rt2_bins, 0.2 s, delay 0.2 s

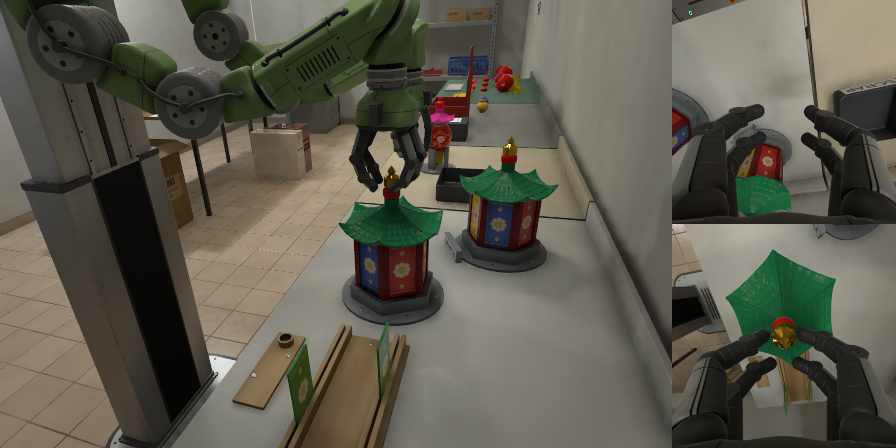R 553 -33 228, 0 0 -100, 99 -14 0, 30, tips 18 -23 146, 18 23 146, -18 17 145, -18 -17 145. L 534 325 181, 7 -2 -100, 26 97 0, 44, tips 18 30 147, 18 -30 146, -18 -30 147, -18 30 147. Base. Camera 704 -679 473, -32 84 -43, 94 33 -6

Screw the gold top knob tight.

0 133 131 128 129 127 210 194 128 128 128 128 128 128 128 129 128 128 128 128 128 128 128 128 128 128 166 128 128 128 128 128 128 128 128 128 128 128 128 128 128 128
